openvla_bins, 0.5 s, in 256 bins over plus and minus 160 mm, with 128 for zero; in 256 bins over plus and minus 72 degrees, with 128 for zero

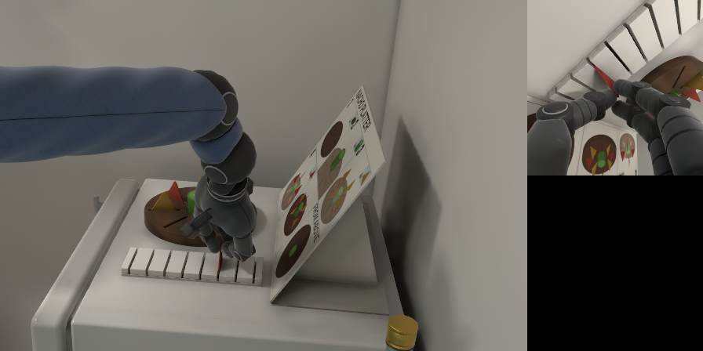R -67 114 1115, -7 53 84, -67 -65 36, 0, tips 0 -10 176, 15 7 178, -15 6 178. Camera 607, 6 -92 -39

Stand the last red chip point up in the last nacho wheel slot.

125 98 122 128 131 130 0 128 128 128 128 128 128 128 128 128
